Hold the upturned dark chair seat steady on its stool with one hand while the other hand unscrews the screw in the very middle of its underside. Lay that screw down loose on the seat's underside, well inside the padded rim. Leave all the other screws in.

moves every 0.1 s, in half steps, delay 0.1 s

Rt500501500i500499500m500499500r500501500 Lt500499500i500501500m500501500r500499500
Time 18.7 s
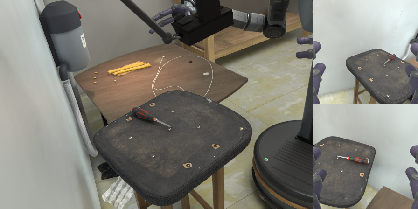C533 R500600545443529423418487555151t522413676i522587676m478587676r478413676e631630600 L588589411401510507506491599151t522588676i522412676m478412676r478588676e756603421

R495506492500500496500t500509500i500491500m500491500r500509500 L496508500504502498500t500491500i500509500m500509500r500491500
R484518478499502488500t500512500i500488500m500488500r500512500 L486518499509502493500t500488500i500512500m500512500r500488500
R469532461498504480500t500510500i500489500m500489500r500511500 L474532496515504487500t500489500i500511500m500511500r500489500
R459544446496504472500t500507499i500490499m500490499r500510499 L464548495522508482500t500493500i500511500m500511500r500489500
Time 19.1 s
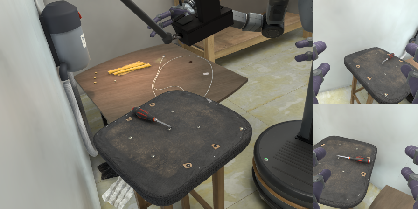C533 R498603542445532423418492556134t522423676i522577676m478577676r478423676e630630601 L586592411401513508506486599135t522577676i522423676m478423676r478577676e755602419

R453552438497504466500t500505500i500489500m500489500r500511500 L463556493526510480500t500495500i500510500m500510500r500490500e456496452
R452554435497506464500t500505500i500489500m500489500r500511500 L461556492528508478500t500495500i500504500m500504500r500496500e449524467
R450554435497508464500t500507500i500488500m500488500r500512500 L460558494528508478500t500494500i500503500m500503500r500497500
R450554433497508464500t500508500i500489500m500489500r500511500 L458558494528510478500t500496501i500513501m500513501r500487501
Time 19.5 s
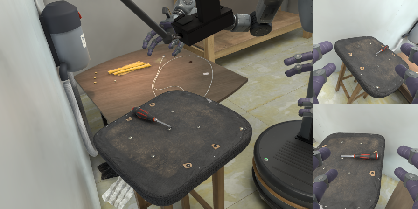C533 R488615528452543424421515559113t522431676i522563676m478563676r478437676e615627606 L577604410405525518509465593117t522569676i522432676m478432676r478568676e746601409

R450556431499508464500t500509500i500489500m500489500r500511500 L459560492530510477500t500501500i500502500m500502500r500498500
R448556431499510464500t500509500i500488500m500488500r500512500 L459560492530510477500t500497500i500506500m500506500r500494500
R451550437501512464500t500509500i500488500m500488500r500512500e413486486 L459560492528510476500t500499499i500495499m500495499r500505499
R461542446501514464500t500509500i500488500m500488500r500512500 L458560494528508476500
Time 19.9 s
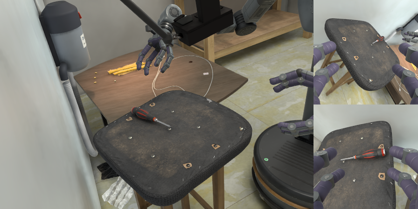C533 R477628514461555426432537564087t522442676i522549676m478549676r478451676e596624607 L568618409412535533508443582107t522566676i522439676m478439676r478561676e732609404

R469530459503514466500t500509500i500495500m500495500r500505500 L458560494528508476500
R478518474505516466500t500511500i500495500m500495500r500505500 L458562494528510478500
R485508483505518466500t500512500 L457560492528510478500
R489506485505518466500t500507499i500486498m500486498r500514498 L457562492528508476500
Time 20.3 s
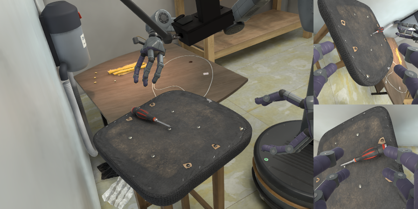C533 R471634506469566432452550572066t522455676i522540676m478540676r478460676e580620604 L559632409422540548503426567112t522566676i522435676m478435676r478565676e716615402

R491504485505518466500t500502500i500499500m500499500r500501500 L456562494526508476500
R489504487507516466500t500501500 L458564496526508476500
R489504487507516468500 L460568500526508476500
R489504487505518468500e454480478 L463576509524506474500
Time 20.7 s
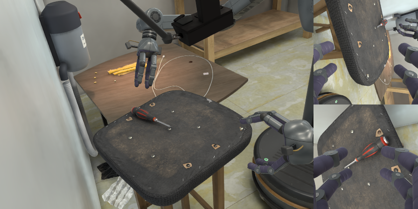C533 R469636503478576439476556579058t522460676i522537676m478537676r478463676e568613602 L550646408433541562492414550112t522566676i522435676m478435676r478565676e697619402

R489504487505518466500e456482472 L466582521520506474500
R489504487505516466500 L467582529516504475500
R489506485507518468500 L466574539510502479500
R489508485509520471500 L464560547505502486500
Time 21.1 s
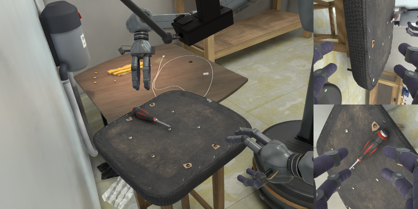C533 R467637500491582444501556583058t522461676i522538676m478538676r478462676e558609597 L543664414444542571478410536112t522566676i522435676m478435676r478565676e679620406

R491508487512520473500 L461544551
R489510487514522473500 L461538553498500498500
R489512485514522475500 L466528545
R489514485516522475500 L475520534
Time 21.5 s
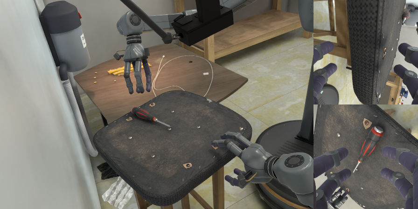C533 R464640497501588453526545585058t522461676i522538676m478538676r478462676e550604589 L534674425447544573474410535112t522566676i522435676m478435676r478565676e668622411

R491514485516522475500 L486512521500498500500
R489512485516524475500 L493506509
R489512485516524475500
R489512485516522475500e475492438
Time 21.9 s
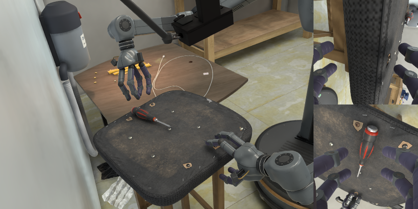C533 R462643494511592463548527583058t522461676i522538676m478538676r478462676e543602578 L531676429446544572474410535112t522566676i522435676m478435676r478565676e665622414

R489514485516522477500
R489514487516522477500
R491512489516520479500
R495508492511514485500
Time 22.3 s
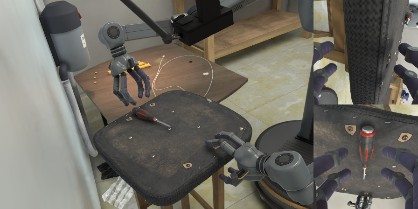C533 R460646492523593471565507576058t522461676i522538676m478538676r478462676e537599565 L531676429446544572474410535112t522566676i522435676m478435676r478565676e665623414

R497504494507508493500
hold
hold
R500500500500500500500
R500500500
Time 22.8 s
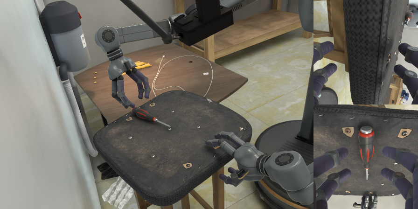C533 R460647491527593474569500572058t522461676i522538676m478538676r478462676e535596559 L531676429446544572474410535112t522566676i522435676m478435676r478565676e665623414

hold
R502506500t500502500i500496499m500496499r500504499
R502520500t500512498i500482496m500482496r500518496
R504534500t500503499i500495499m500495499r500505499
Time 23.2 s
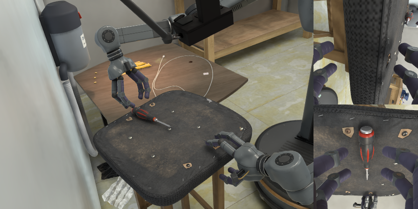C533 R460647491527593474569500572057t522461676i522538676m478538676r478462676e535596558 L531676429446544572474410535112t522566676i522435676m478435676r478565676e665623414

R504544500t500499500i500503501m500503501r500497501
R502544502t500496501i500508502m500508502r500492502
R502540502
R502532500
